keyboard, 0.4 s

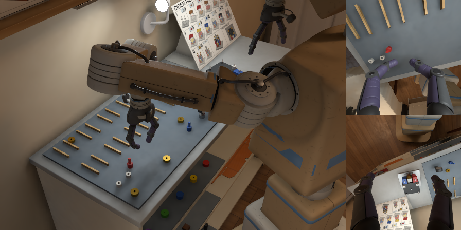R 323 604 1150, 0 100 0, -85 0 -52, 126, tips 0 -74 146, 0 74 147. L -92 778 851, 0 100 0, 75 0 67, 26, tips 0 22 146, 0 -21 147. Base. Camera 871, 0 62 78, 100 0 0

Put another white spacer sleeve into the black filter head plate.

L> x1 B -25 58 0.1
